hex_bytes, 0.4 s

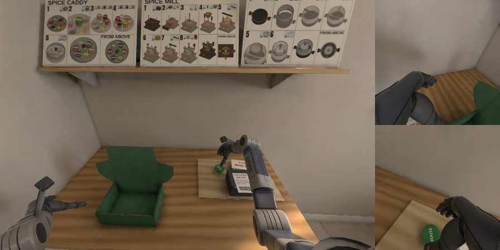R 189 563 632, -35 94 1, 5 0 100, 74, tips 15 3 125, 21 92 126, 4 91 125, -12 92 122, -28 93 108. L -405 459 302, 11 70 71, 99 0 -15, 96, tips 15 12 123, 21 -106 124, 4 -106 125, -13 -107 122, -28 -104 102. Base. Camera 673, 0 48 88, 100 0 0

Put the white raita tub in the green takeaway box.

7ED80A84A80080080039F800800800800800800800800800800800800800800800800800800800800800000800800800800800800800800800800800800800800800800800800
